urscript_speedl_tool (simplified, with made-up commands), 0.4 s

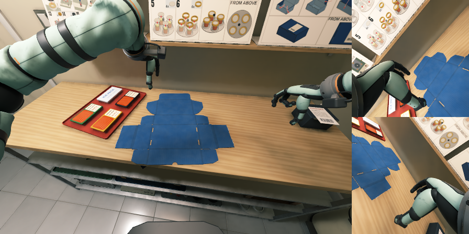R 330 273 286, -1 100 0, -19 0 98, 45, tips 13 -1 103, 13 74 102, 5 37 63. L -74 222 394, 0 100 1, -18 1 -98, 46, tips 13 1 103, 13 -78 103, 6 -36 62. Base. Head 0 39. Camera 511, 0 72 70, 100 0 0

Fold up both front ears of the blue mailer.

right: speedl(in_tool([0.116, 0.024, 0.112, -0.03, 0.01, -0.69]), a=5)
right: rq_move(163)
right: set_thumb([0.001, 0.024, -0.021])
right: set_index([0.000, -0.016, -0.012])
right: set_middle([0.000, 0.000, 0.000])
left: speedl(in_tool([-0.045, 0.087, 0.141, 0.02, 0.02, 0.68]), a=5)
left: rq_move(180)
left: set_thumb([0.001, -0.036, -0.011])
left: set_index([0.002, 0.036, -0.015])
left: set_middle([0.000, 0.000, -0.005])
set_base([0.000, 0.000, 0.000])
set_head([0.00, 0.00])
